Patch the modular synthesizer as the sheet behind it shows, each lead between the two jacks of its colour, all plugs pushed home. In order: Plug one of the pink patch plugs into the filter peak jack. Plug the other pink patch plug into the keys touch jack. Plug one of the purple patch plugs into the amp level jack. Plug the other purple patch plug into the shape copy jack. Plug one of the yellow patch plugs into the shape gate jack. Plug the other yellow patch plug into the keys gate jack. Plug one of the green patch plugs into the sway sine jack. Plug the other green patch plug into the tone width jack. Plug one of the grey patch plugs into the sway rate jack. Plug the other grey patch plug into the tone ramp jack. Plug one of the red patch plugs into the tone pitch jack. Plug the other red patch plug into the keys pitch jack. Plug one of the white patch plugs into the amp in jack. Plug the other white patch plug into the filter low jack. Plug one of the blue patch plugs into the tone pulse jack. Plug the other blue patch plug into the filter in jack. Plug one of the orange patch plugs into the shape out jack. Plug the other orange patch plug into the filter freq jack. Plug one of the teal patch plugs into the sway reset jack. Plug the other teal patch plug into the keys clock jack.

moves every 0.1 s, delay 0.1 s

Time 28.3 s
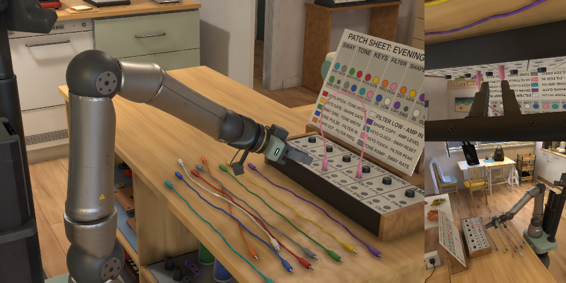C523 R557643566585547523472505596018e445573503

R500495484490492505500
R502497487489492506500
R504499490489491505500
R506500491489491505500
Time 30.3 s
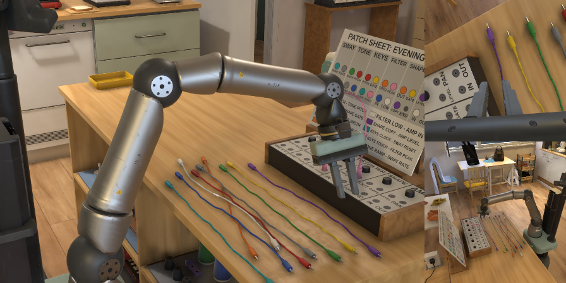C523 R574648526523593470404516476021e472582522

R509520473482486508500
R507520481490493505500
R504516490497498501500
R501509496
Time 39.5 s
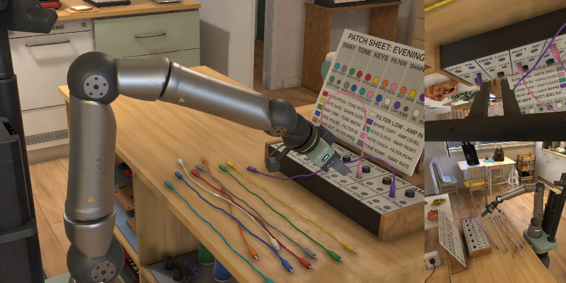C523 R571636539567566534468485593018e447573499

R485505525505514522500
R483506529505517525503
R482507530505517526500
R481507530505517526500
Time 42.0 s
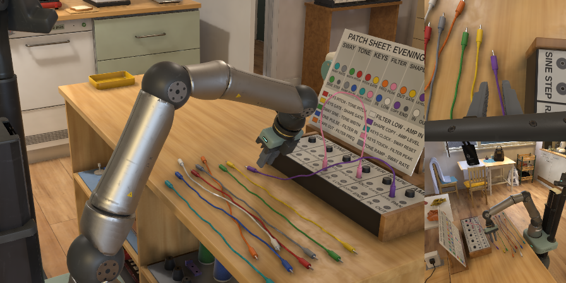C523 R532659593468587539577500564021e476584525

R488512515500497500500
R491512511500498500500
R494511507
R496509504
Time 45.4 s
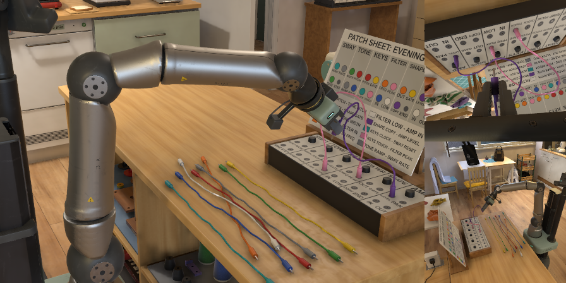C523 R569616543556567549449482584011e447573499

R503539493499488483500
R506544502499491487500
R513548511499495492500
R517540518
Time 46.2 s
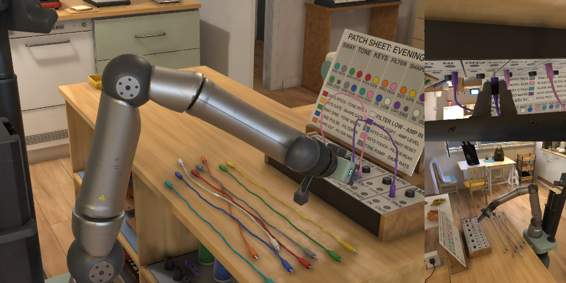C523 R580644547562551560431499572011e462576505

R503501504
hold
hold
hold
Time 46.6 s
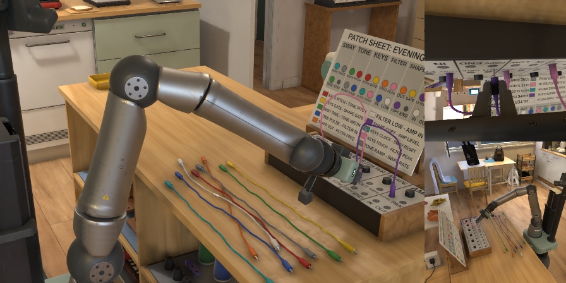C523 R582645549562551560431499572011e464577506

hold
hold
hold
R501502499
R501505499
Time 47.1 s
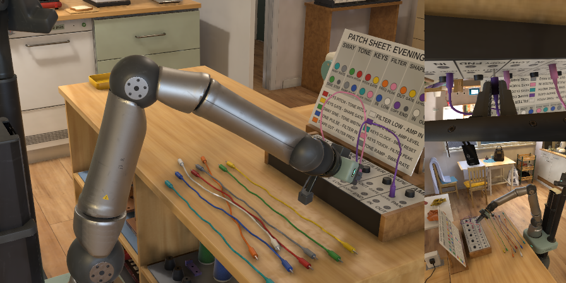C523 R582645549562551560431499572011e464577506

R501507499
R500507500
R500508499
R500510499
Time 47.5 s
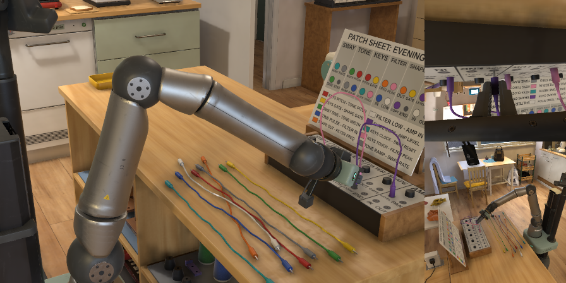C523 R582647549562550560431499572011e465577506

R500513499
R500514499
R501514500
hold
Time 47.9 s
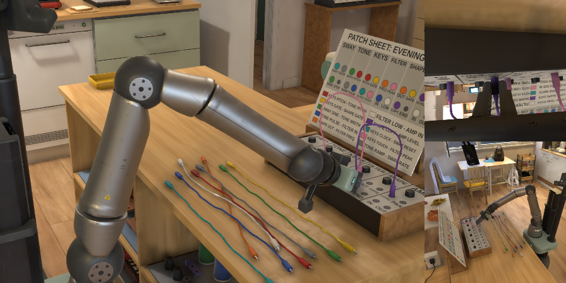C523 R582650549562549561430499572011e467577506

hold
R501506500
R501503500498500502510
R501502499498500501507
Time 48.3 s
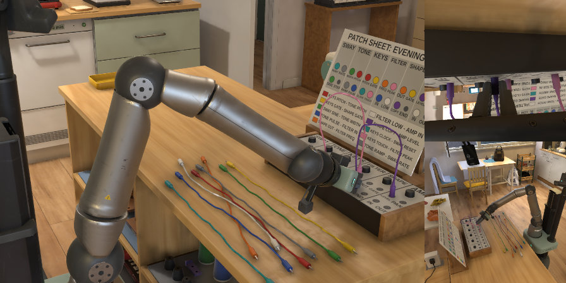C523 R582650549562549561430499572011e467577506

hold
R499500501
R499500500
R495496496
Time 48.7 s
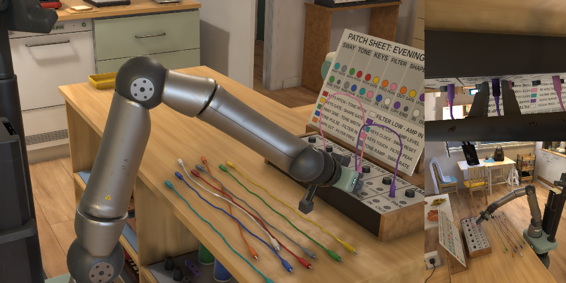C523 R582650549562550560430500572018e467577507

R490492490
R483486481
R480483474501501502500
R484485473502507511500
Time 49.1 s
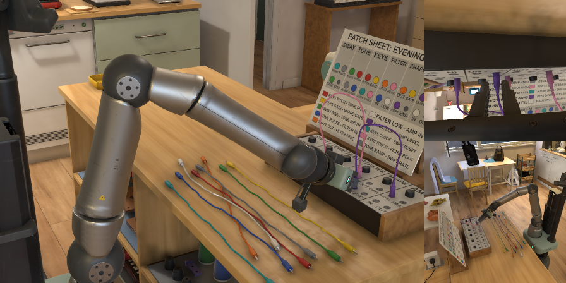C523 R577646543562551560431500572018e461576504

R492489474503513521500
R498493476504516526500
R502496479504517527500
R504499481504517527500
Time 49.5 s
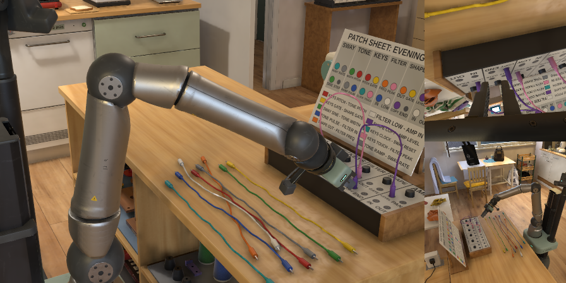C523 R573641532555566552449477583018e455574501

R504500481504517527500
R505502480504517528500
R505503480505516528503
R506504479505516527500
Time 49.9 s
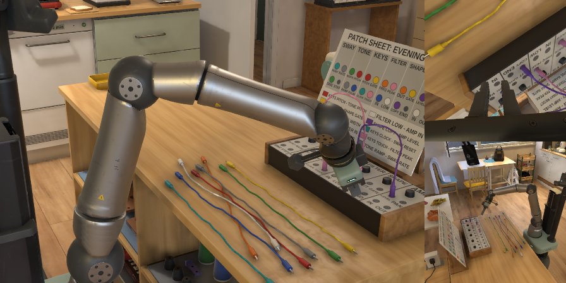C523 R575642523535582544486458590018e464576503

R505504479504517526500e538515510
R505505480504517527500
R505505480504516527500
R504506478504516526500
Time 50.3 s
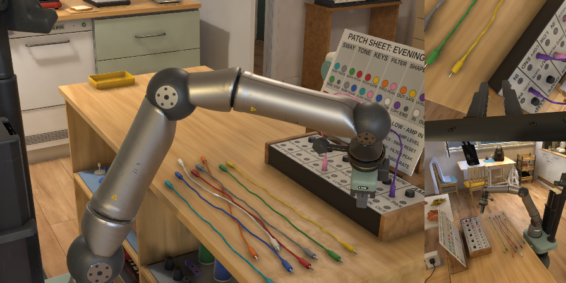C523 R578643514511589543527455585021e481583507

R503506479505517526500
R502506479505517527500
R502507479504516527500
R501509480504516527500
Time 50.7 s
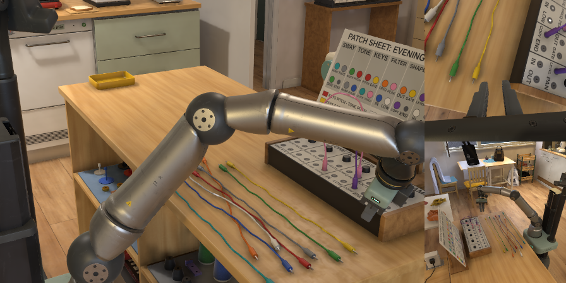C523 R579646504486586549563469571021e499594504

R500511481505516526500e529528473
R498515481505515524500e520523466
R497518482504513521500e511517462
R497519491502508512500e505508475
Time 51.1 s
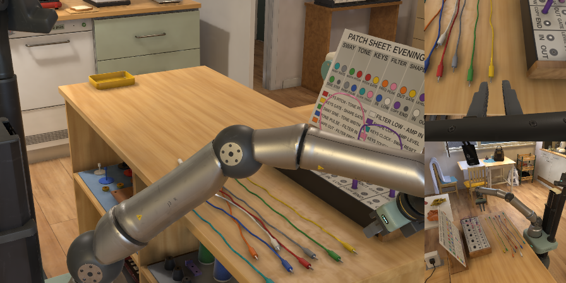C523 R579651496468574559585495552021e511606493

R497516498501503504500
R498509502
hold
hold
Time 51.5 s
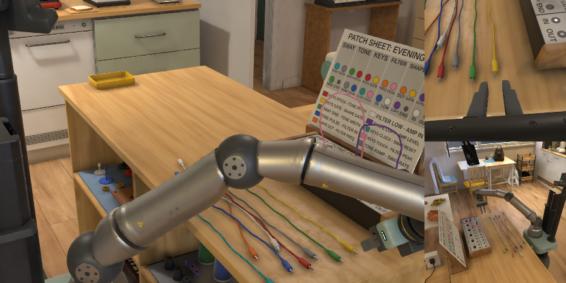C523 R578657494465570562588501548021e513608487

hold
R498502503
R496504507
R493507514
R491511518500501500500
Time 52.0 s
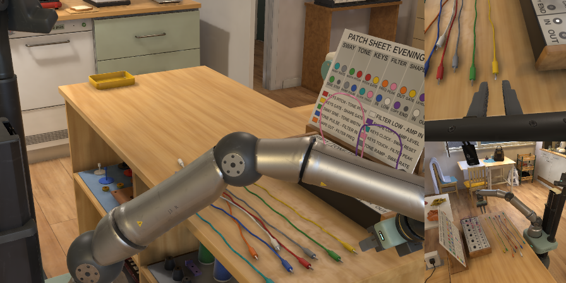C523 R577658496466571562588500548021e512607488

R490513519
R490513517500501500500
R493512513
R495510508
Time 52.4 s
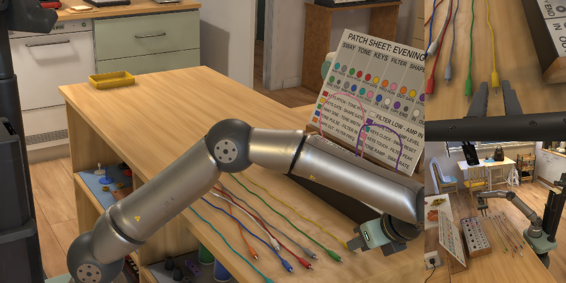C523 R573663504466570563588500547021e508602492

R497509505
R499507503
R500504501
hold
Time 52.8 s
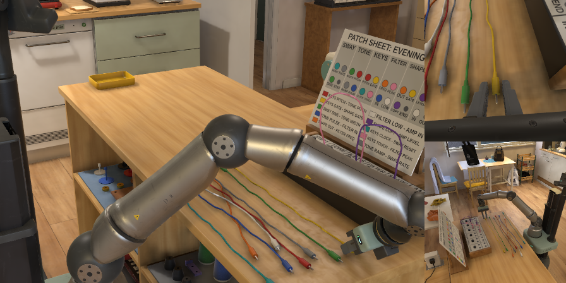C523 R571667506467570563588500547020e507601494

hold
R500503501499500500480
hold
hold
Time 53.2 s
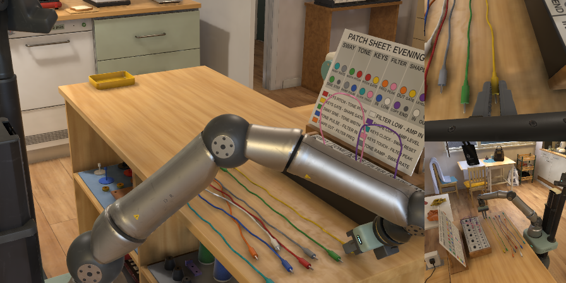C523 R571667506467571562588500547011e507601494

hold
R500499501
R500491501
R500480502499498497500
R502473503498493491500
R503473506496488484500
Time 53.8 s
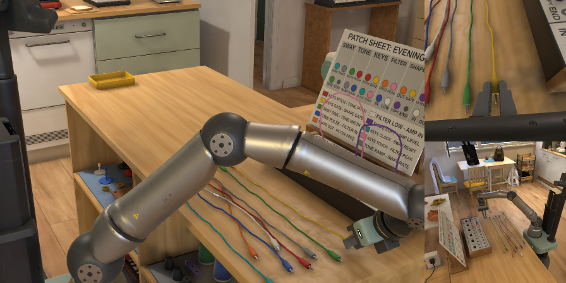C523 R571662507467572561588499548011e505600494

R504476508494484479500
R503478509492482476500
R504481510492482476500
R503482512492482476500
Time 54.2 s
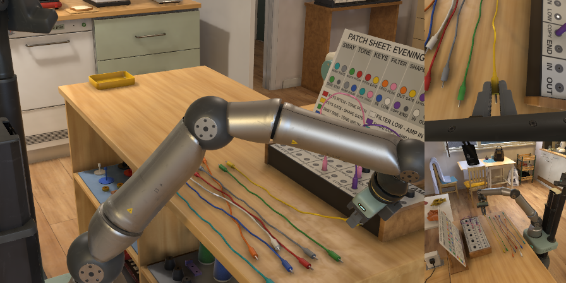C523 R573652510478585548571480567011e497592498

R503484514493482475500
R502485517493481475500
R503488518492482475500
R503491519492482476500
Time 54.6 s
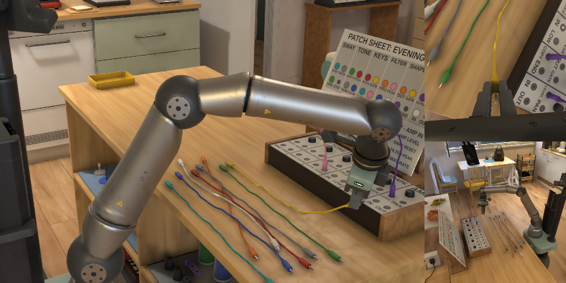C523 R574644516500593536539467586011e484584502

R501493519492482476500
R501496519493482475500
R501497519493481475500
R502498517493482476500
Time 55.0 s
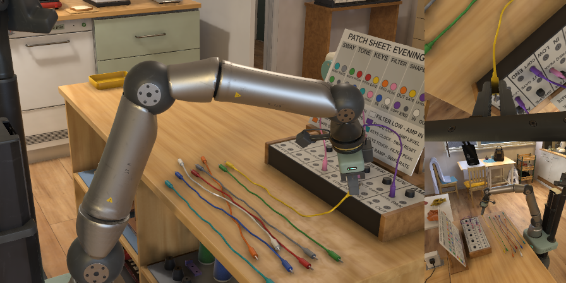C523 R575641525527592529501470595011e469578503

R502498518493482476500
R504499518493482475500
R507501518493482475500
R518504520494486481500
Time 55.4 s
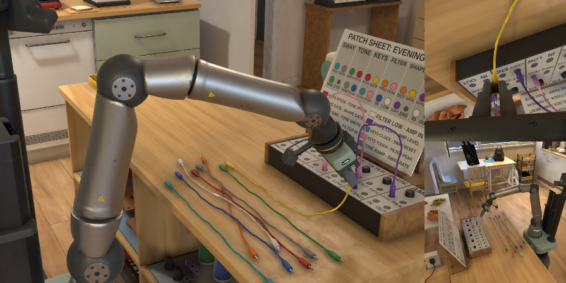C523 R576641533551580531465487593011e458575502

R533507525497493490500
R538509525
R531507518500500499500
R523505512500500499500
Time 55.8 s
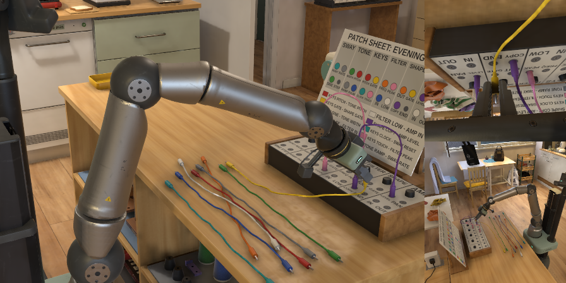C523 R588643543561572534452499588011e467577505

R517504510
R511503506
R505502502
hold
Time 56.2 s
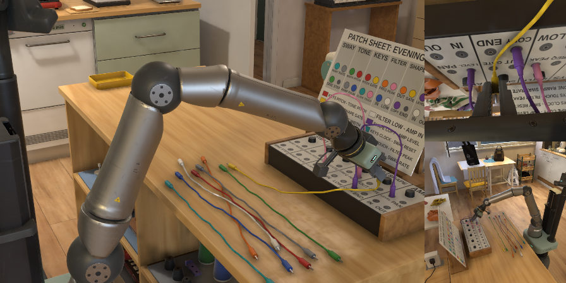C523 R595645547561572534452500587011e474580507

hold
hold
R501503500
R502505500
R502506500
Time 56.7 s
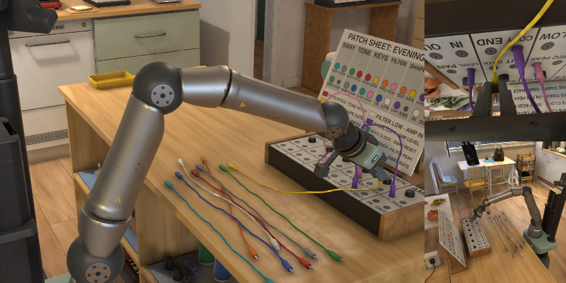C523 R596645547561571534452500588011e475580507

R501506500
R500507500
R501507500
hold
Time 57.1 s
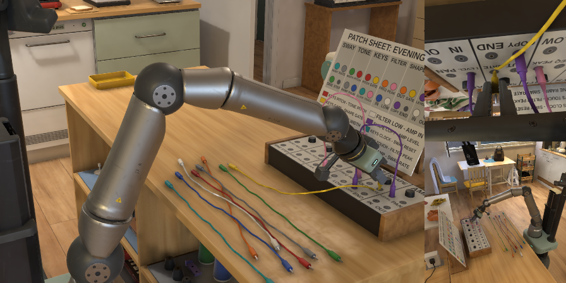C523 R596647547561571534452500588011e475580507

hold
hold
hold
R500510500
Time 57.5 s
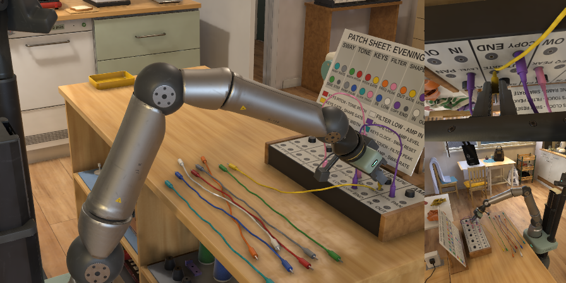C523 R596647547562571534452500588011e475580507

R500514500
R501518500
R500521500
R500520499
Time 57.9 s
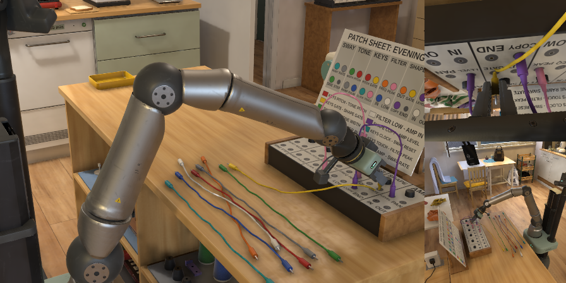C523 R596648547564569535452500588012e475580507

hold
R500513500
hold
hold
hold
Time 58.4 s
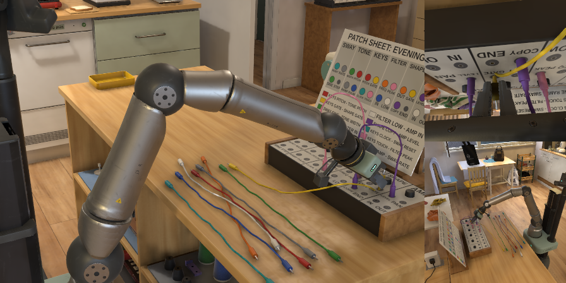C523 R596649547563569535452500588011e476581507

R499511500
R498508499
R497501498
R496494498
R496486498
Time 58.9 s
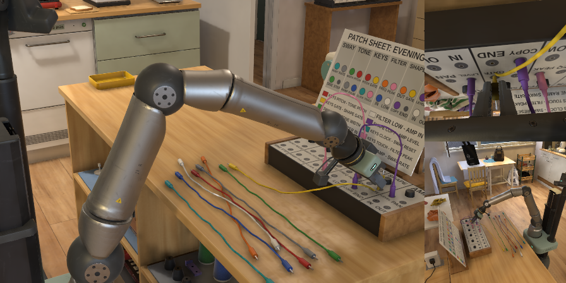C523 R595649547562571534452500588011e475580507

R496483498
R497487498
R499492499
hold
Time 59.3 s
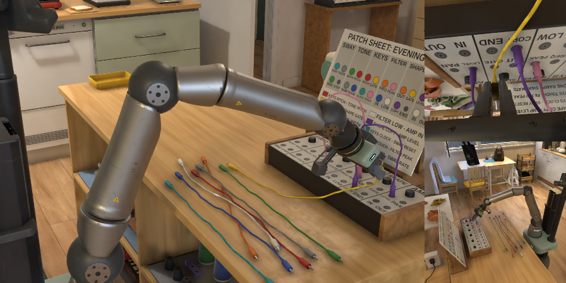C523 R594643546561571534452500588011e473579507

R500499500
hold
hold
R495499496
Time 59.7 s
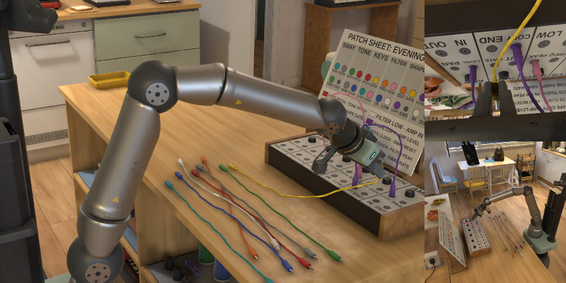C523 R594643546561571534452500588011e472579507

R489497491
R479494483
R471493477500501502500
R473493475503509510500
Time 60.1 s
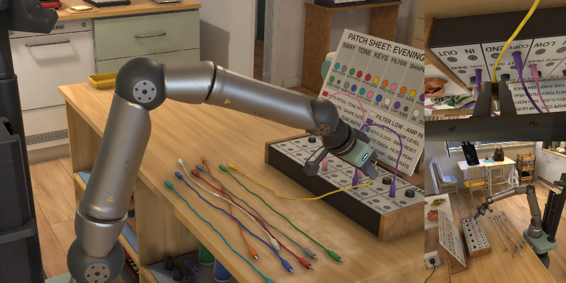C523 R587641540561571534452500588011e467577504

R480496478506517519500
R486500481506521523500
R490501481506523524500
R492503481506523524500
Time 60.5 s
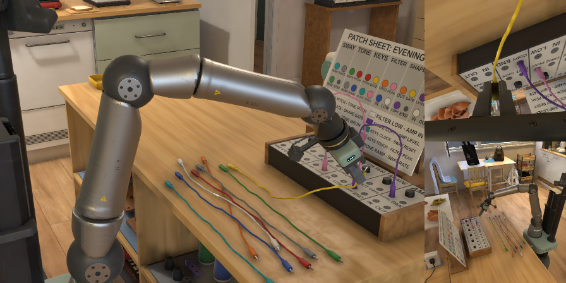C523 R579639531548584526478483596011e462576503

R493505480507523524500
R493506480507523524500
R493507480507522524500
R494509480507522524500
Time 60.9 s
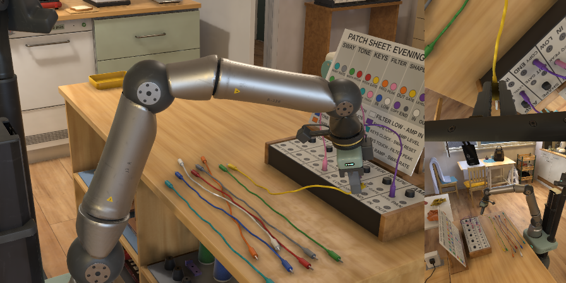C523 R576641522523595523521472594011e470578504

R494512480507522524500
R494515482506522523500
R494517485506522523500
R495520488507522523500
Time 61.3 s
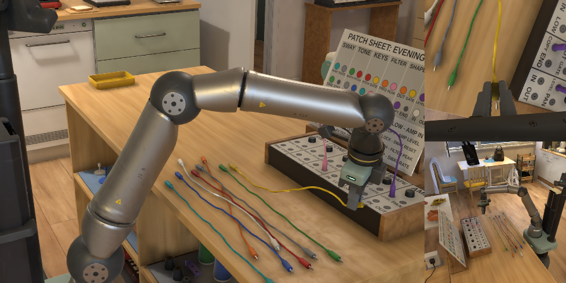C523 R573647514497596529560479577011e483584504

R496522490507522523500
R496524492506520521500
R496527494505516517500
R497525497503509509500
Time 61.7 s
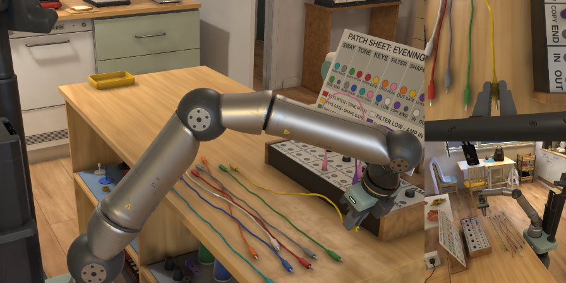C523 R571657510477588541585497553011e495591502

R500522500
R500518500500500500500
R500514500
R500508500
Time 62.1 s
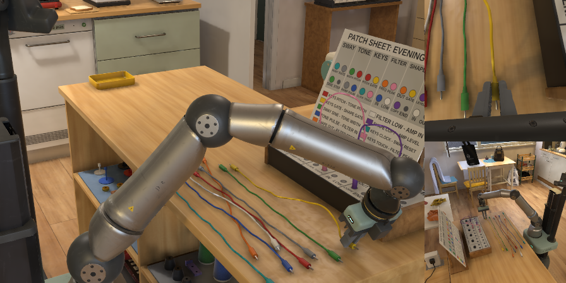C523 R571666509475586544587501548011e499594501

R500503500500500500510
R500501500
hold
hold
